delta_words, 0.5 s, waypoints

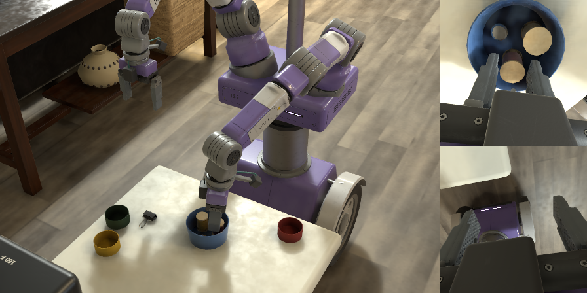R -236 825 1335, 0 100 0, -85 0 52, 94. L -37 1002 1038, -10 99 1, 11 0 99, 38. Camera 1059, -1 60 80, 100 2 0

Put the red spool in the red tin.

R right 0 L left 1 down 9 tipaway 0 close 17
